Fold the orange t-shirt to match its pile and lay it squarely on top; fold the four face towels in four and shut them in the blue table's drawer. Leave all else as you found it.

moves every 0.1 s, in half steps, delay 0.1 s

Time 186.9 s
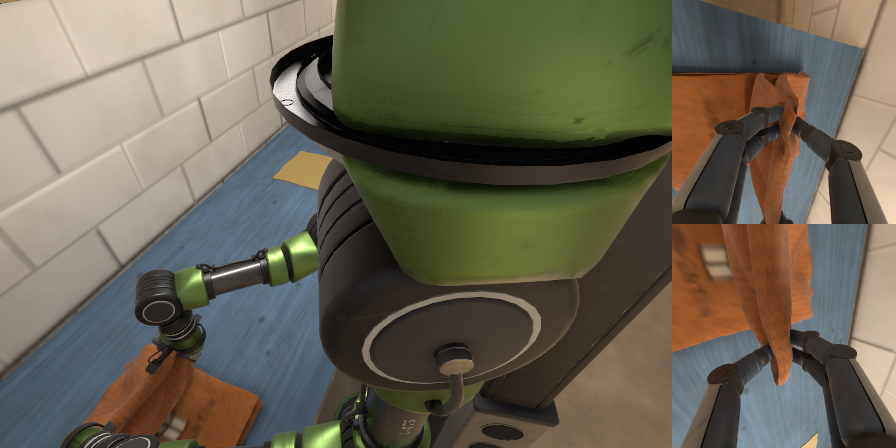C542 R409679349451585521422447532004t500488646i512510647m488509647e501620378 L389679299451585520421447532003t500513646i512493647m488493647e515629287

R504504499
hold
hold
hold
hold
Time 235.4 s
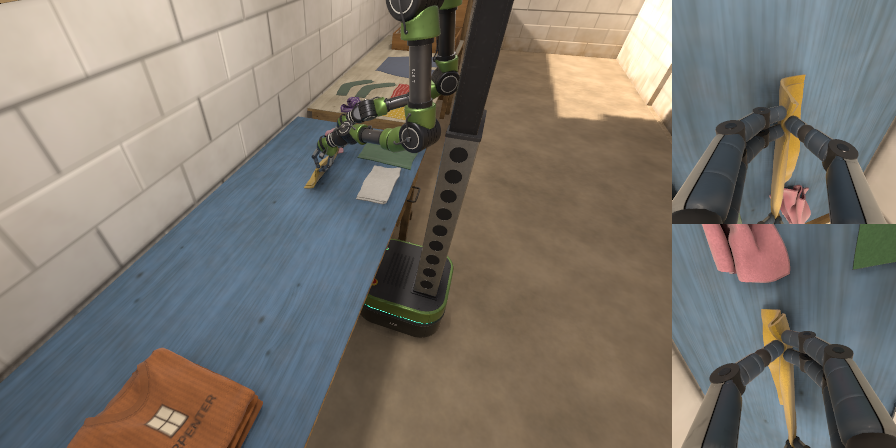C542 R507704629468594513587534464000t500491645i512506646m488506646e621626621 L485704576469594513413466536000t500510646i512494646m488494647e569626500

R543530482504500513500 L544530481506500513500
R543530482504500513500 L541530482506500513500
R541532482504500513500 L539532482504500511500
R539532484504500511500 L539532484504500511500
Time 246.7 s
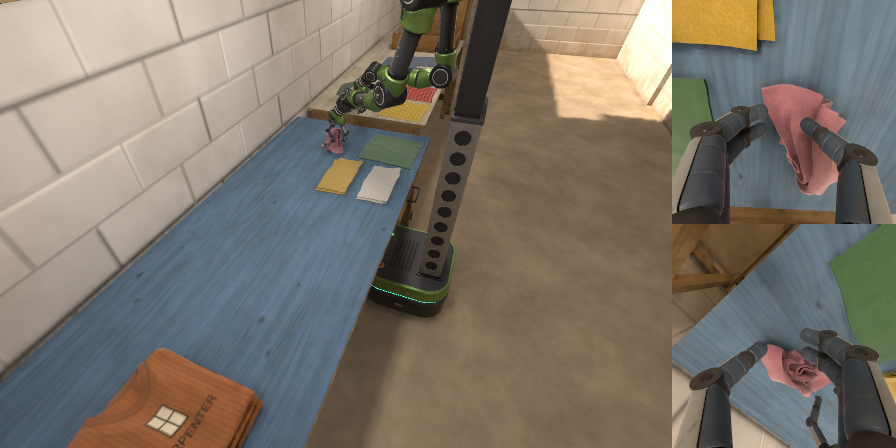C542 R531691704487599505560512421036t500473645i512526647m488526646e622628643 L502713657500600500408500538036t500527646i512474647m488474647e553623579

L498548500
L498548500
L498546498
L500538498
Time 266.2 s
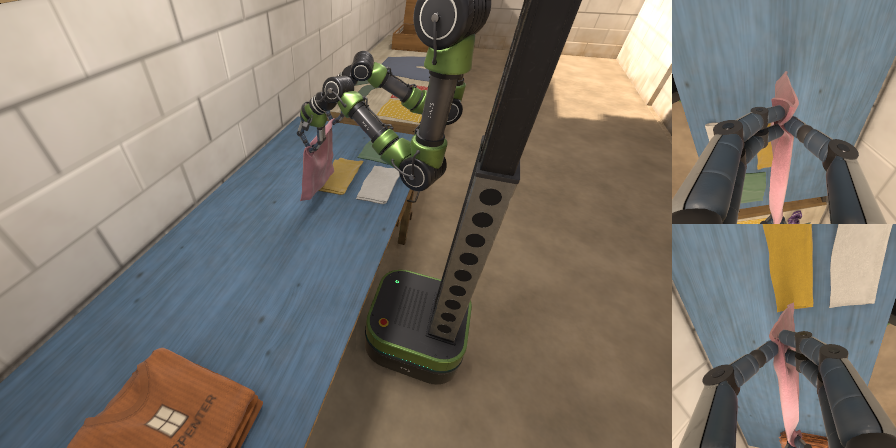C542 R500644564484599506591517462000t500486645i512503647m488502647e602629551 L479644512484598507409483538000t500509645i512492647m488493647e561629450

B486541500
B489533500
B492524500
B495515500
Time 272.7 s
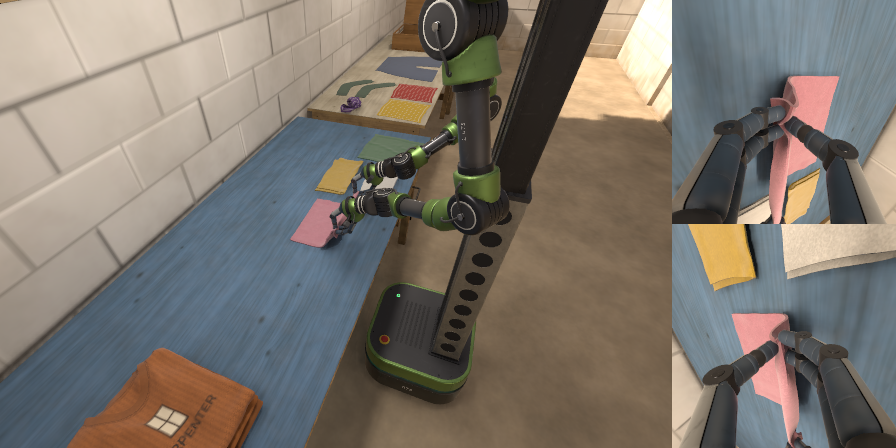C542 R524707532455588519581548466000t500486645i512503646m488502647e630624548 L503707479455587519419451533000t500509645i512493647m488494646e580622401

R534536487503500507500 L535536485501500504500
R534534487 L535536485501500506500
R534534487503500505500 L535536485503500507500
R535534485501500504500 L535534485
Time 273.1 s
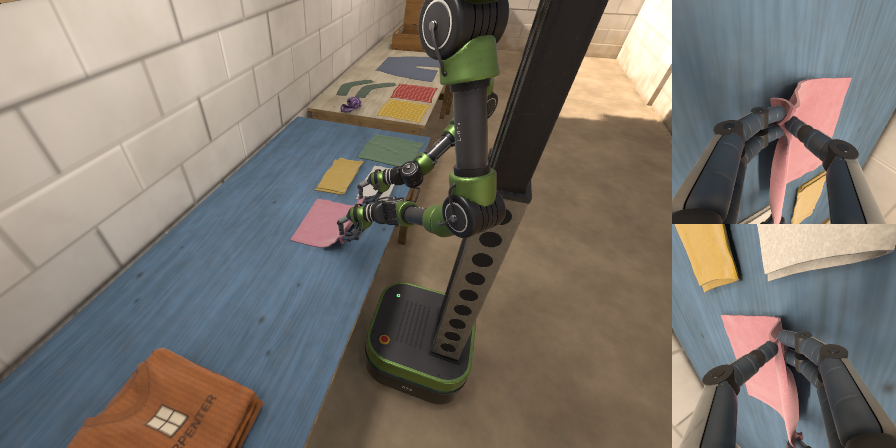C542 R530713530452586520579552467000t500486645i512502646m488502647e628624552 L509713477452586520421449533000t500509645i512493647m488494646e574621398

R537536484501500504500 L537534486501500504500
R539536484501500504500 L537534486501500504500
R539534484501500504500 L539536484501500504500
R537532486501500504500 L537532484501500504500
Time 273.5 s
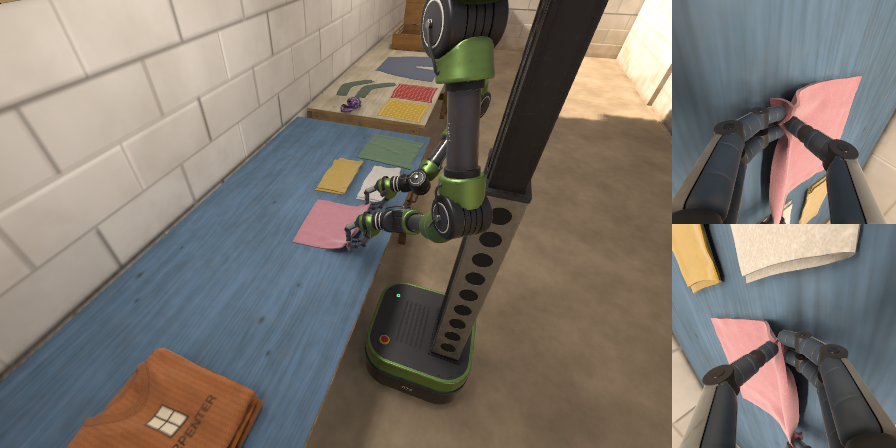C542 R537719527450584521577555468000t500486645i512502646m488502647e622625556 L515719475450584521422446532000t500509645i512493647m488494646e566622396

R526524490 L526524488501500504500
hold
R504506499500500500500
hold
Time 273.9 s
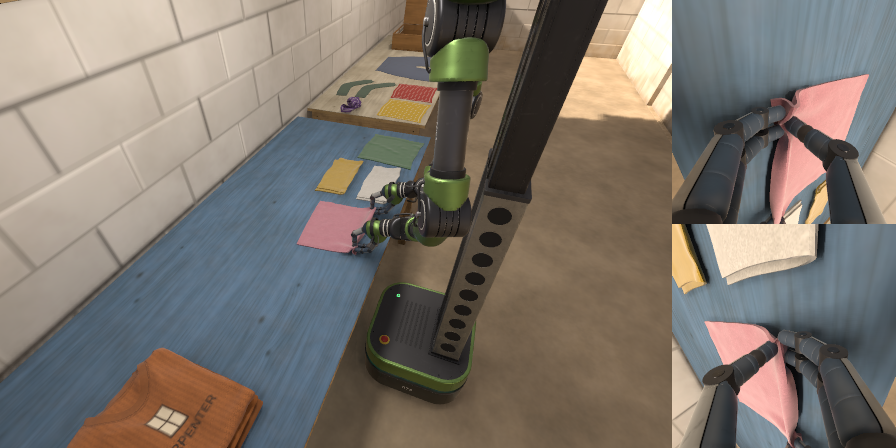C542 R541722525448583521576556468000t500486645i512502646m488502647e619625557 L519722473448583522424444532000t500509645i512493646m488494646e560622397

R502500500
hold
hold
hold
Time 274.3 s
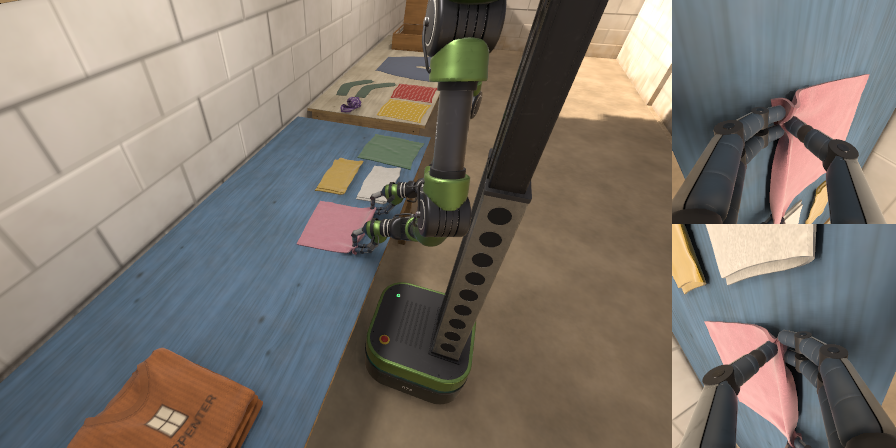C542 R541722525448583521576556468000t500486645i512502646m488502647e619625557 L519722473448583522424444532000t500509645i512493646m488494646e560622397

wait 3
Rt500508497i500495497m500495497 Lt500493496i500506497m500506497
R502500500t500500499i500506499m500506499 L500500498t500503499i500496499m500496499
R502500498t500491501i500518501m500518500 L502500498t500514500i500485500m500484500
R504500499t500487501i500519501m500522500 L502498498t500517501i500481501m500481501
R504500499t500487501i500519501m500520500 L504498499t500515501i500484501m500482501
R504498499t500494500i500511500m500511500 Lt500507500i500492500m500491500
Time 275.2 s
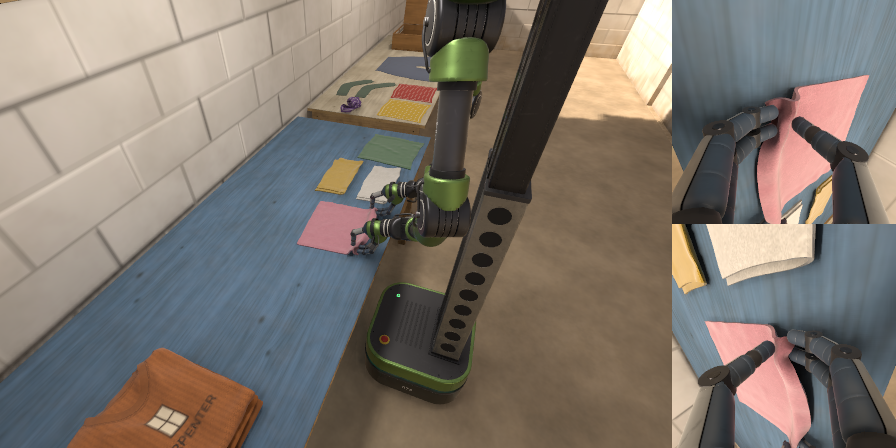C542 R541722525448583522576556468025t500476645i512518647m488520647e619625557 L519722472448583522424444532027t500523645i512479647m488479647e560622397

Rm500504500 L504500499t500502500m500497500
R502498498i500502500 L504498499
R507488497500500498500 L507488497498500498500
R511476496499500496500 L509476495499500494500
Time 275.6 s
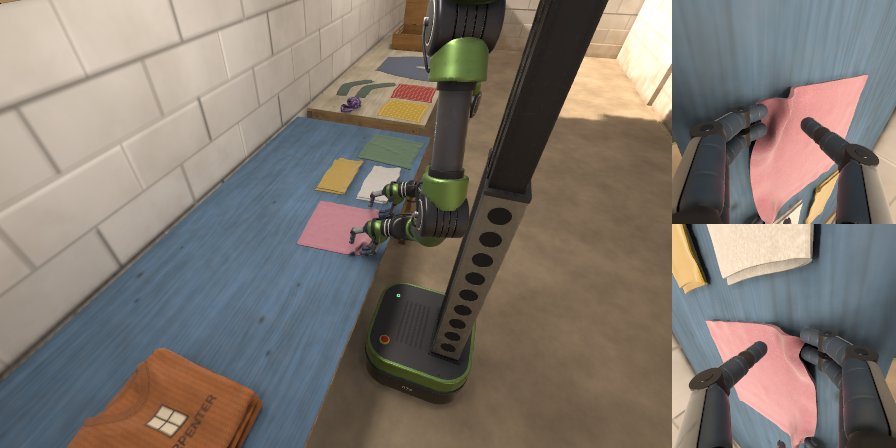C542 R542721525448583521576556468037t500473645i512526647m488526646e619625558 L520721472448583522424444532036t500527645i512474646m488474647e558622396

R513468494497500493500 L513468496497500493500
R513466494497500493500 L515466494497500493500
R513466494497500493500 L515466496497500493500
R513468496497500493500 L513468494497500493500
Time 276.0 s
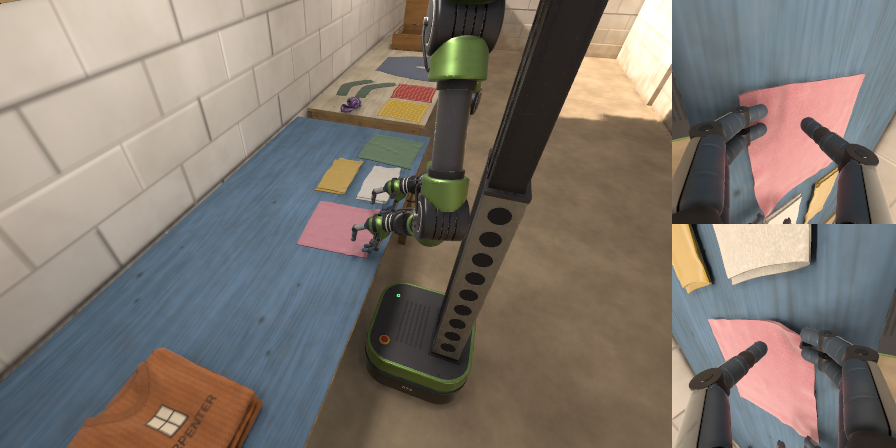C542 R544715524451585520578553467036t500473645i512526647m488526646e621623563 L522716471451585520422447533036t500527645i512474646m488474647e556619390

R510478498 L509478497
hold
L500498500
hold
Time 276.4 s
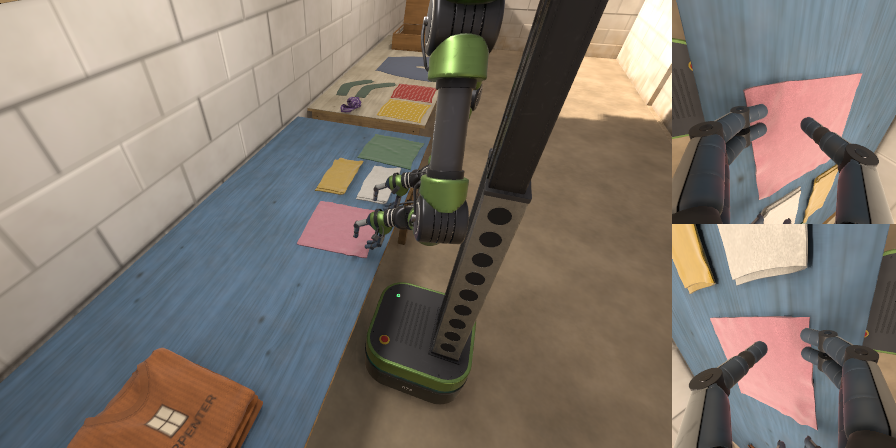C542 R545712523453586519580550467036t500473645i512526647m488526646e622622566 L523712471453586519420450533036t500527645i512474646m488474647e556618388

hold
hold
hold
R481492503497498491500 L487494506497498491500
R464484509495498483500 L472484512493496483500
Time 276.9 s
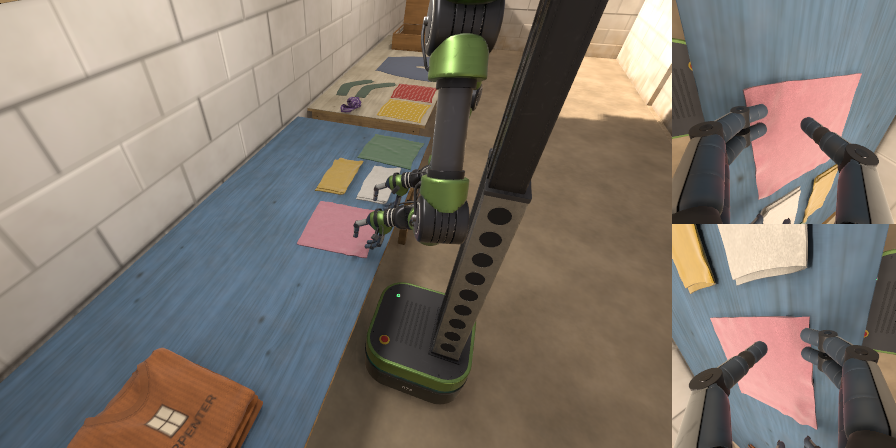C542 R545712523453586519580550467036t500473645i512526647m488526646e623622565 L523712471454586519420450533036t500527645i512474646m488474647e557618388

R449474514492496476500 L459474518492496476500
R445472516490496476500 L454470519492496476500
R443470515490496476500 L453470519492496476500
R439472515490496476500 L450472521492496476500
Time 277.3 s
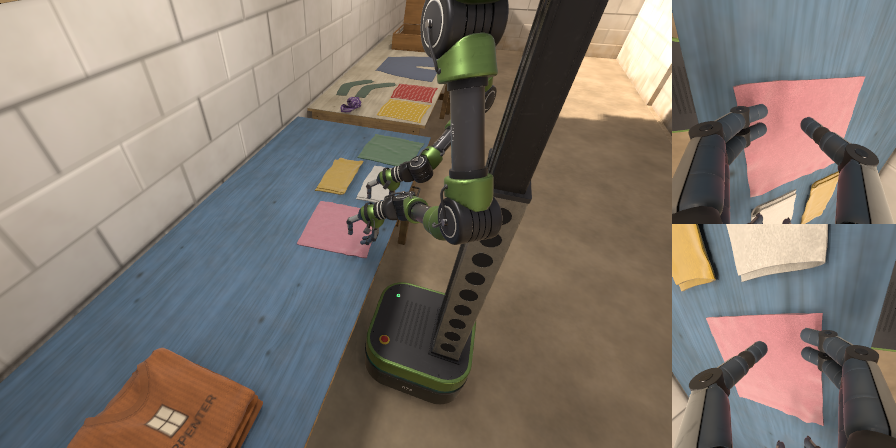C542 R537708525466593514587537466036t500473645i512526647m488526646e633622555 L517708473465593513413463533036t500527645i512474646m488474647e577618392

R433486516490496474500 L444486524490496474500
R427502517490494474500 L439502527490496472500
R422516518490494472500 L435516526490496472500
R422520518490494472500 L435520526490496472500
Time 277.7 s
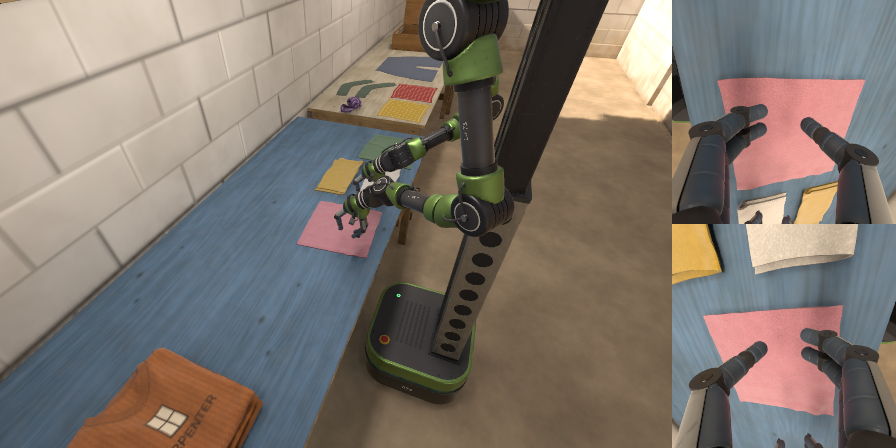C542 R526706528481598507592520466036t500473645i512526647m488526646e628625542 L508706477480598507408479532036t500527645i512474646m488474647e582623406

R421520516490494472500 L433522526490496472500
R425520517492496472500 L437520527490498472500
R446514512493496481500 L454516519493498479500
hold
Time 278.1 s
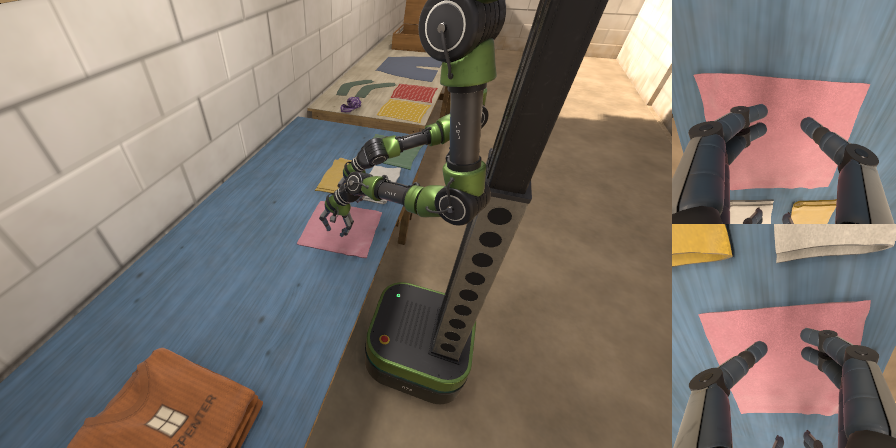C542 R513709531497600501595503468036t500473645i512526647m488526646e611629536 L497709482497600501405497531036t500527645i512474646m488474647e574628420

hold
hold
R502500498
hold
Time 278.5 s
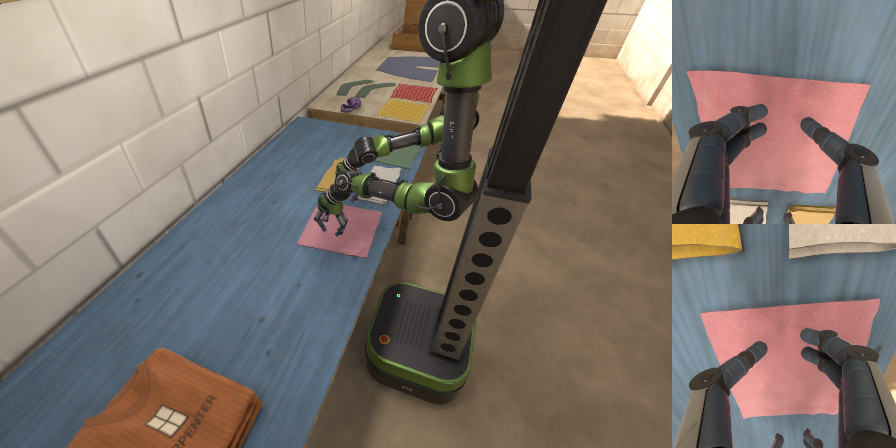C542 R511709531500600500595500469036t500473645i512526647m488526646e610629535 L495710482500600500405500531036t500527645i512474646m488474647e573628422

hold
hold
R500504500
hold
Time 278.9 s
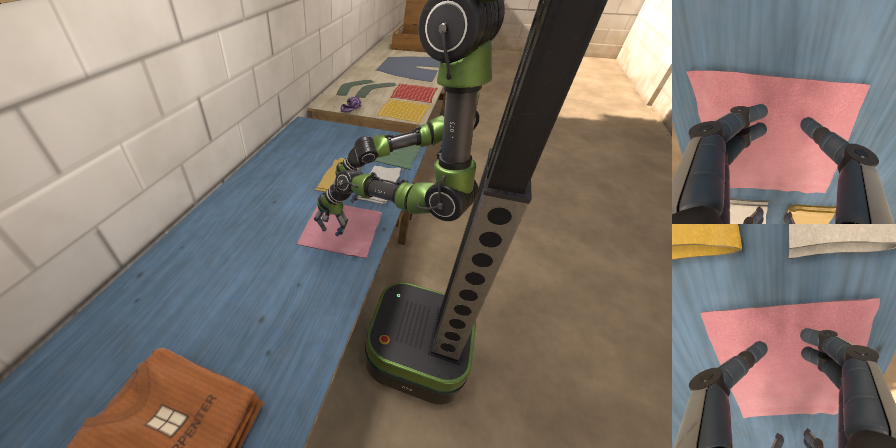C542 R511709531500600500595500469036t500473645i512526647m488526646e610629535 L495710482500600500405500531036t500527645i512474646m488474647e573628422

hold
hold
R502518500 L502518498
R504534499 L503534496
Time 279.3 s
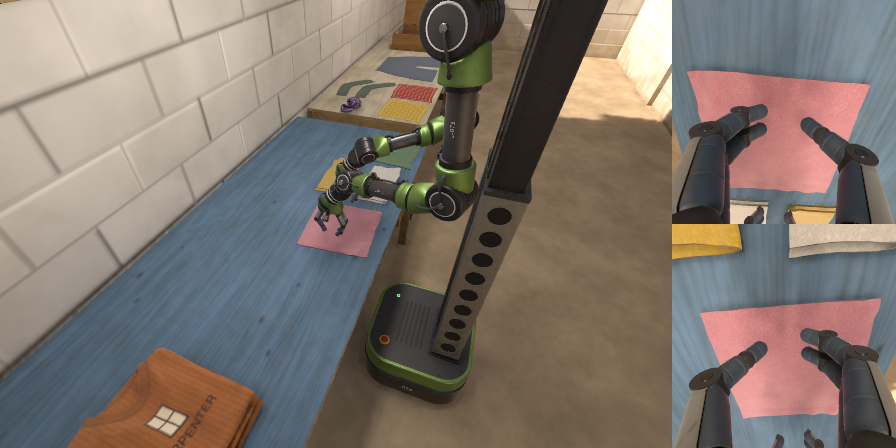C542 R511710531500600500595500469036t500473645i512526647m488526646e610629535 L495710482500600500405500531036t500527645i512474646m488474647e572628422

R507548497 L505548495
R507550497500502498500 L505550493
R507552497 L505552493500502500500
R509550497 L505550493
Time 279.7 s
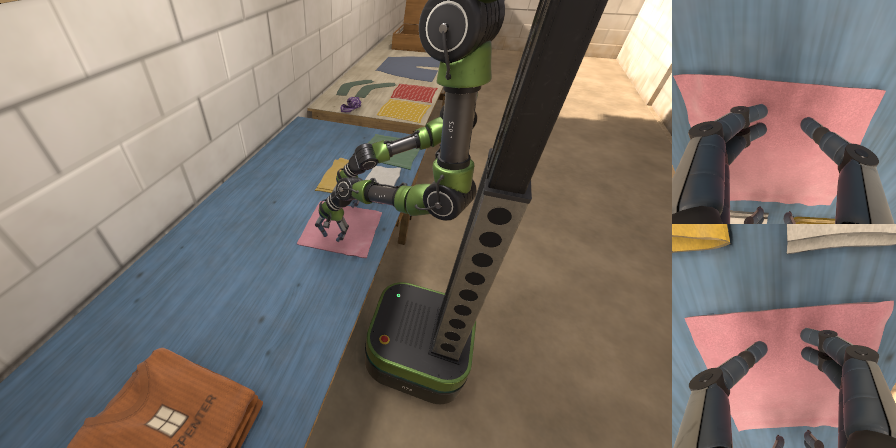C542 R512718531501600500595499469036t500473645i512526647m488526646e607629535 L496718481500600500405500531036t500527645i512474646m488474647e571628423

R506540499 L505540495
R504528499 L502528498
R502520500 L502520500
R502518500 L502518500
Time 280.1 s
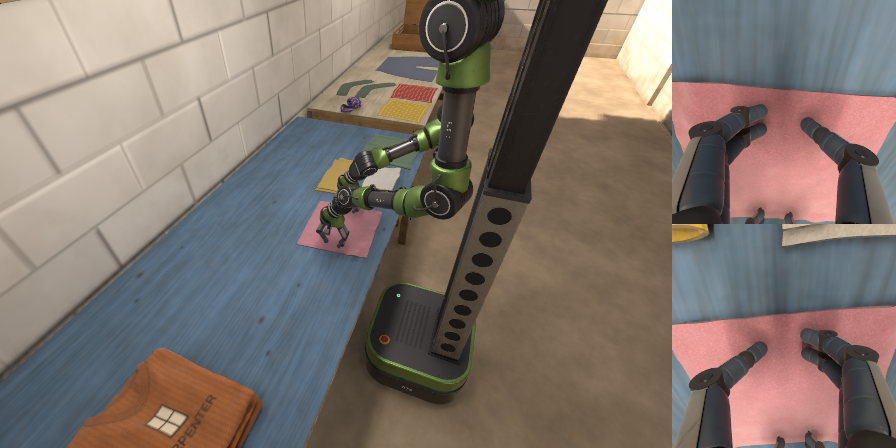C542 R513724530501600500595499468036t500473645i512526647m488526646e605629535 L496724481500600500405500532036t500527645i512474646m488474647e570628424

hold
R500508500
hold
Rm500499500
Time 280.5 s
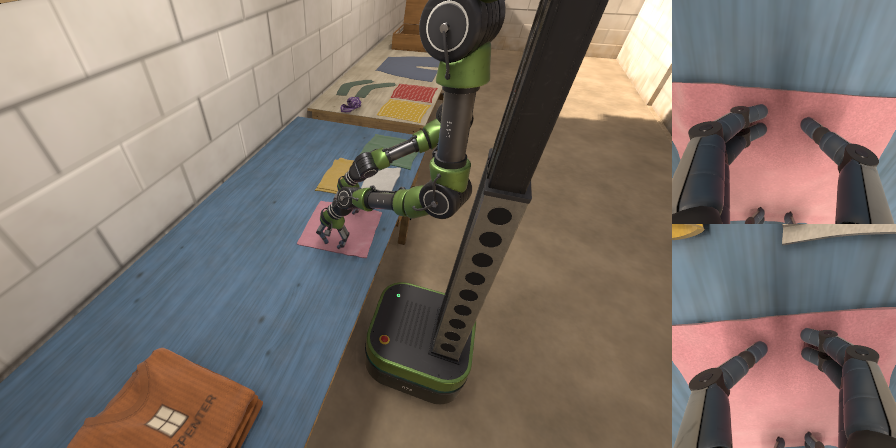C542 R512725530501600500595499469036t500473645i512527647m488527646e604629535 L496725481500600500405500532036t500527645i512474646m488474647e569628425

Ri500499500 L500506500498500500500
Rt500500501
Li500500501
Rt500503500i500496500m500496500 Lt500496500i500503501m500504500
Rt500505500i500495500m500495500 Lt500495500i500504500m500505500
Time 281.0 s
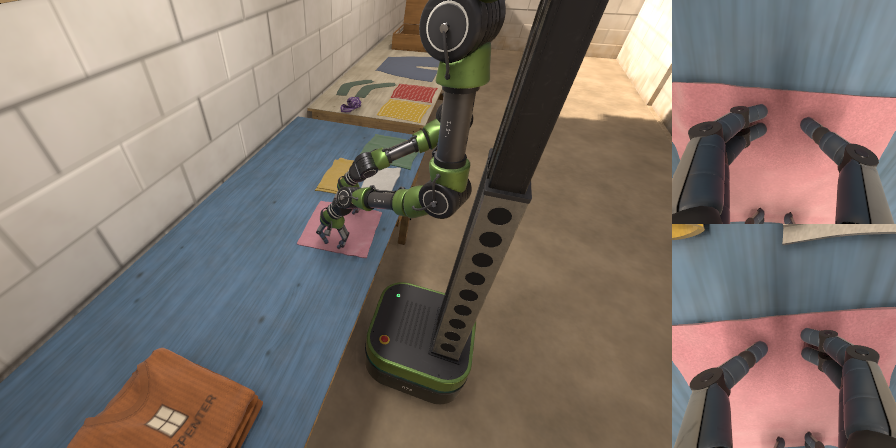C542 R512725530501600500595500468036t500473646i512526647m488526646e604629535 L496725481500600500405500532036t500527645i512474647m488474647e569628425

Rt500505500i500495500 Li500505500m500505500
Rt500505500i500495500m500496500 Lt500495500i500506500m500505500
Rt500505500i500495500m500496500 Lt500495500m500505500
Rt500505500i500495500m500496500 Lt500495500i500505500m500505500
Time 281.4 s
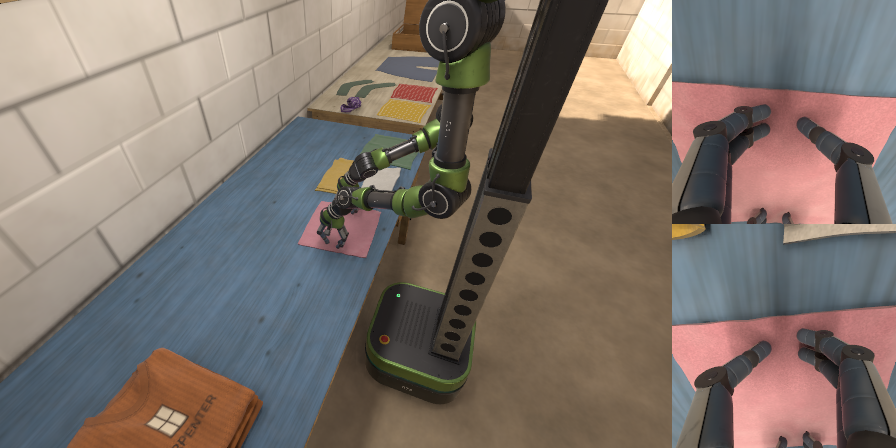C542 R512725530500600500595500468026t500478646i512521647m488522646e604629535 L496725481500600500405500532026t500521645i512479647m488479647e569628425

Rt500505500i500495500m500496500 Lt500495500i500505500m500505500
Rt500505500i500495500m500496500 Lt500495500i500505500m500505500
Rt500505500i500495500m500496500 Lt500495500i500505500m500505500
Rt500505500i500495500m500496500 Lt500495500i500505500m500505500
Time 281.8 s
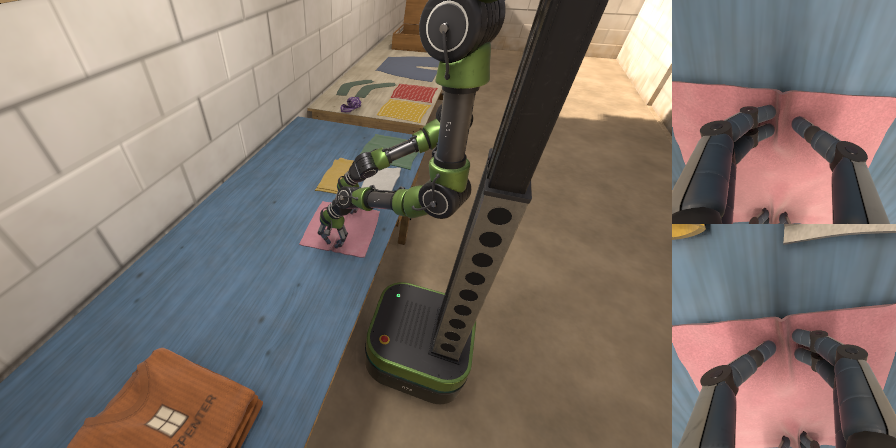C542 R512725530500600500595500469016t500484646i512516647m488517646e604629535 L496725481500600500405500532015t500516645i512484647m488484647e569628425

Rt500505500i500495500m500496500 Lt500495500i500505500m500505500
Rt500505500i500495500m500496500 Lt500495500i500505500m500505500
Rt500505500i500495500m500496500 Lt500495500i500505500m500505500
Rt500505500i500495500m500496501 Lt500494500i500505500m500506500
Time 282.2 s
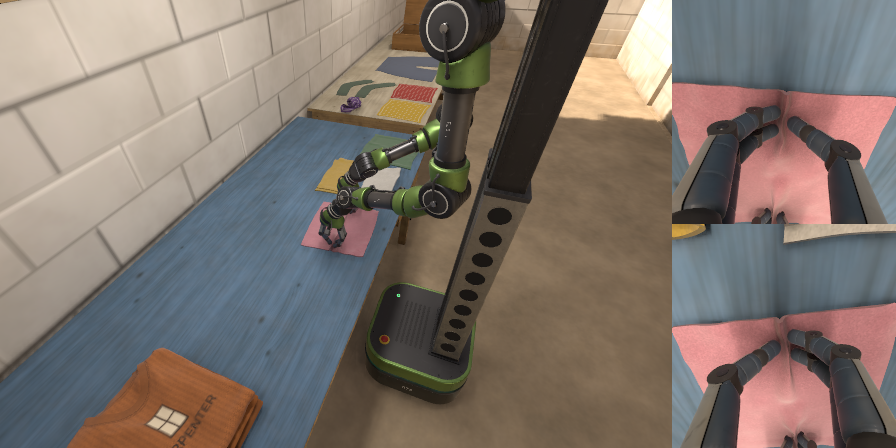C542 R512725530500600500595500469007t500489646i512511647m488513646e604629535 L496725481500600500405500532005t500511646i512489647m488488647e569628425

Rt500501500i500494500m500496501 Lt500494500i500505500m500506500
Ri500494499m500495500 Lt500498499i500506499m500507499
Ri500493499m500493499 Li500507499m500502498
Ri500493499m500493499 Lt500493497i500504498m500506498
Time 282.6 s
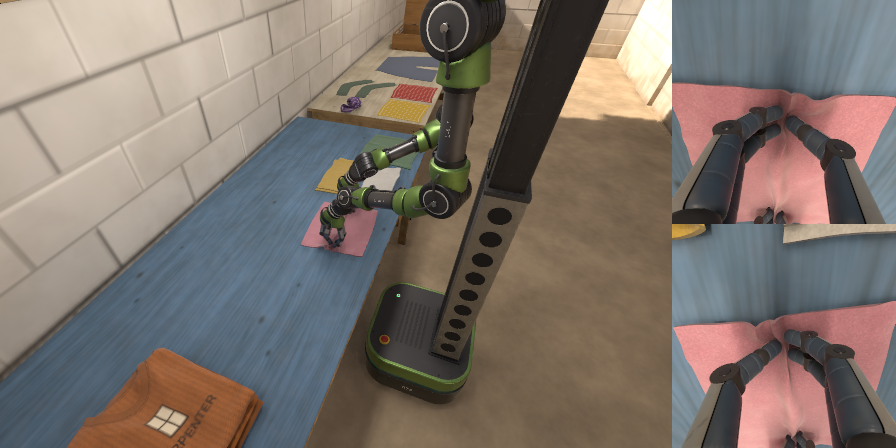C542 R512725530500600500595500468003t500488646i512508647m488510647e604629535 L496725481500600500405500532003t500511647i512492647m488491648e569628425

Ri500496499m500493499 L500508498t500488496i500506497m500508497
Rt500502499i500498499m500493499 Lt500484494i500509496m500511496
Rt500506498i500495498m500497498 Li500510496
Rt500510496i500492497m500494497
Rt500513494i500489495m500491495
Rt500513494i500489495
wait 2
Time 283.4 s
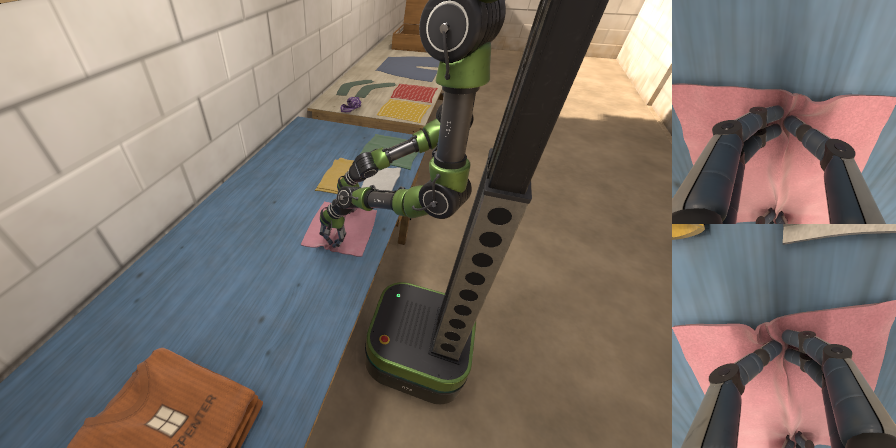C542 R512725530500600500595500468000t500489646i512506647m488506646e604629535 L496725481500600500405500532001t500509647i512491647m488491647e569628425

R500492502 L500494498
R497478504 L496478499
R493464503 L494466501
R493458503 L491458503
R493458503 L493458503
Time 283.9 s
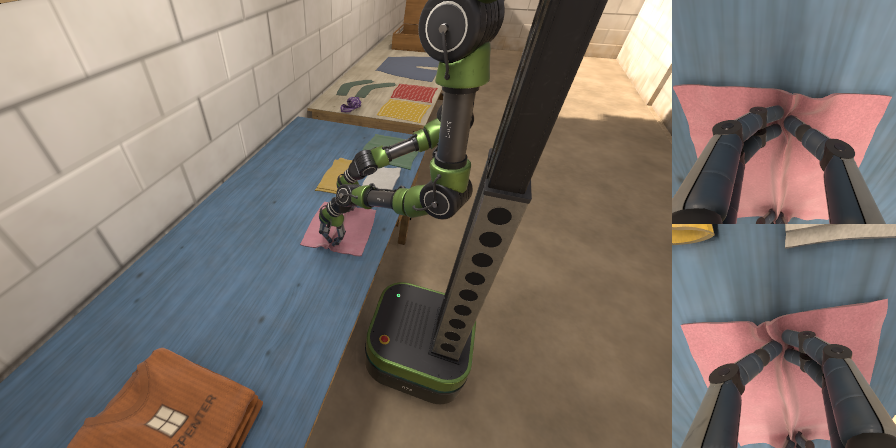C542 R512721531501600500595499468000t500489646i512506647m488506646e606629535 L495721481500600500405500532000t500508646i512491647m488491647e570628424

R491458503 L493458503
R485460506502500502500 L485460506502500502500
R480460509501502504500 L476462510502502502500
R476462510503502505500 L470462513501504504500
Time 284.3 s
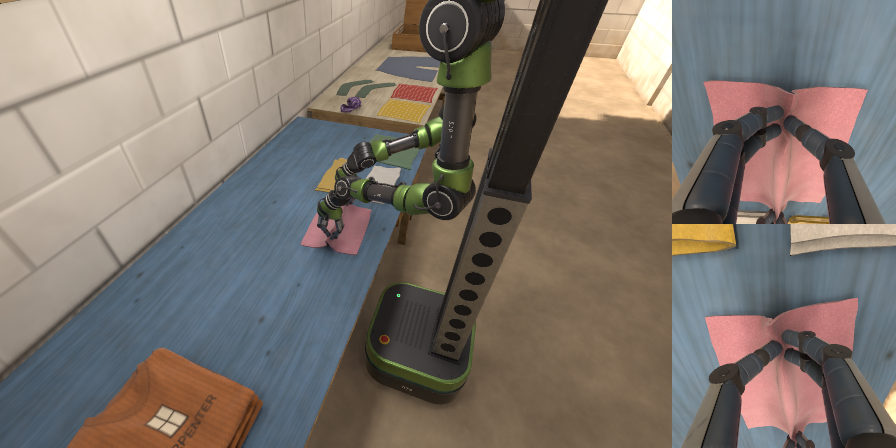C542 R510713532500600500595500468000t500489646i512506647m488506646e607629535 L493713482499600500405499532000t500508646i512491647m488491647e571628423

R476464510501504504500 L468462513501504504500
R474464510501504504500 L468462513501504504500
R474464512501504504500 L468462513501502504500
R474462512503504505500 L468464513501504504500
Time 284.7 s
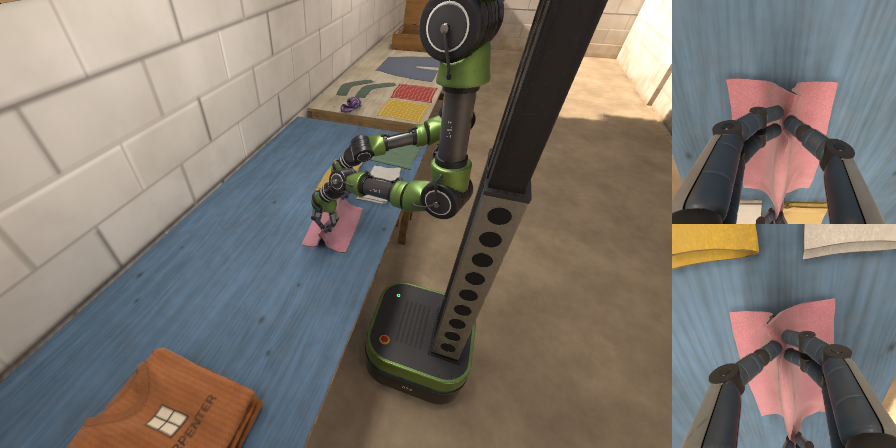C542 R505706534497600501594503466000t500489646i512506647m488506646e606629535 L488706484497600501406497534000t500508646i512491647m488491647e570628425

R474462512503504505500 L470464513501504506500
R474462510503504505500 L468464513501504506500
R474464510501504504500 L468462513
R474462510501504504500 L468462513503504505500
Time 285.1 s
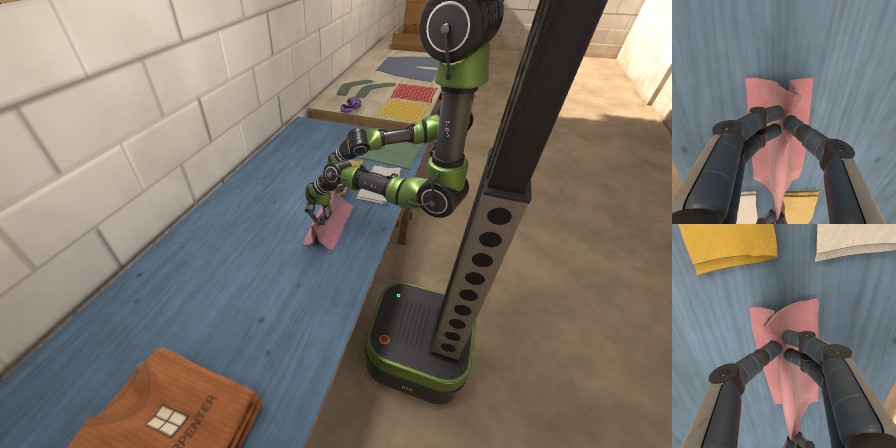C542 R500700536495600503593506464000t500489646i512506647m488506646e604629535 L482700487494600502407494536000t500508646i512491647m488491647e567629427

R474462512501504504500 L470462511503504505500
R474462512503502507500 L470464511503504507500
R478466509503502507500 L472466512
R498488502503502509500 L491486503503502509500
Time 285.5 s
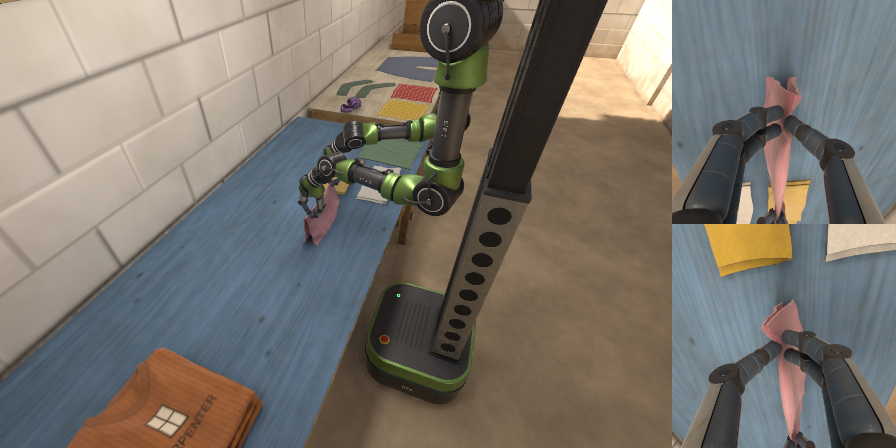C542 R496693538492600504592509463000t500489646i512506647m488506646e602629534 L476693489491600504408490538000t500508646i512491647m488491647e565629429

R517510493504502511500 L515508494504502511500
R534528487506500513500 L535528485506502513500
R539532484506500515500 L539532484506500515500
R541534484506500515500 L539534484506500515500
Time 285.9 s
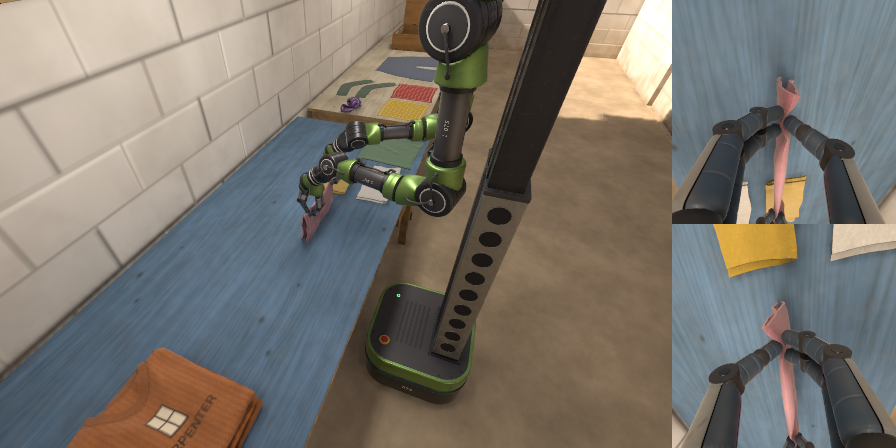C542 R498694537485599507591516462000t500489646i512506647m488506646e608629535 L478694488485599506409484538000t500508647i512491647m488491647e570628425

R539534484506500515500 L539534484506500515500
R541532484506500515500 L541532484506500513500
R543530482506500513500 L543530482506500513500t500486493
R546530481504500513500 L546530481506500513500
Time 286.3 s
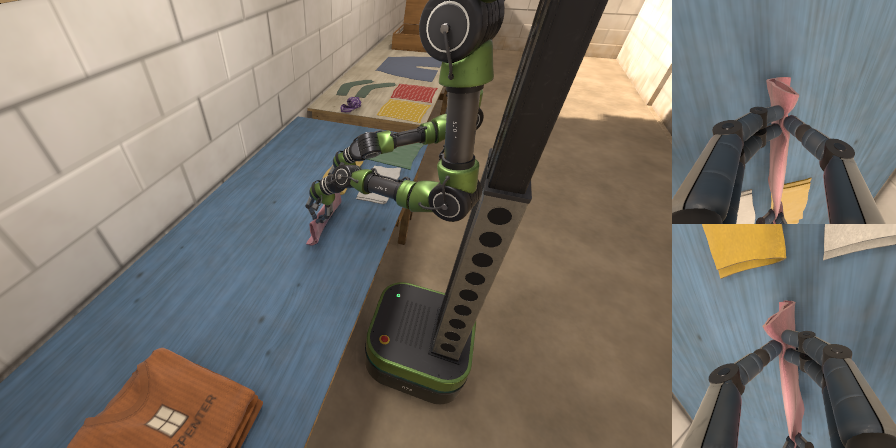C542 R504699534477597510589526463000t500489646i512506647m488506646e616628537 L484699486477597509411475537000t500508647i512491647m488491647e577627418

R546528481504500513500m500492497 L546530481506500515500
R546530481504500513500 L546530481506500515500
R545530483506500513500 L546530481506500513500
R545530483506500513500 L546530481506500513500
